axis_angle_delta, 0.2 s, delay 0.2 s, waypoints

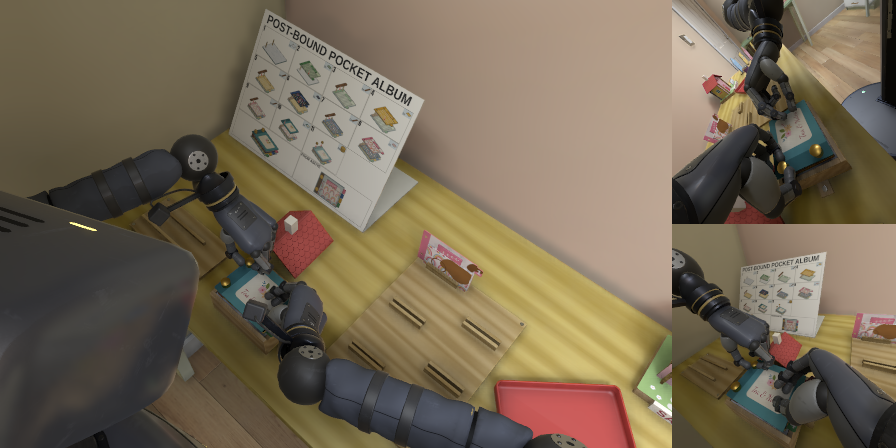R 406 103 89, 8 70 -71, 100 -9 1, 8, tips 15 35 124, 23 58 126, 7 58 125, -10 40 66, -21 39 60. L 467 180 67, 0 0 -100, 15 99 0, 4, tips 25 -33 106, 18 -60 108, 7 -44 65, -10 -41 59, -22 -41 53. Base. Camera 61 -177 896, 54 26 -80, 45 -89 2

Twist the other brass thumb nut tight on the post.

right position: -0.1 0.0 -0.4; rotation: 0.04 0.95 -0.32 1.0; gripper: 1.0; thumb: 0.0 0.0 0.0; index: 0.0 0.0 -0.1; middle: -0.1 0.2 0.2; ring: 0.0 0.0 0.0; little: 0.0 0.0 0.0
left position: -0.1 0.1 -0.1; rotation: 0.01 0.00 1.00 42.3; gripper: 1.3; thumb: -0.6 0.6 0.1; index: -0.1 -0.7 0.0; middle: 0.0 0.0 0.6; ring: 0.0 0.2 0.3; little: 0.0 0.0 0.1
base: 0.0 0.0 0.0
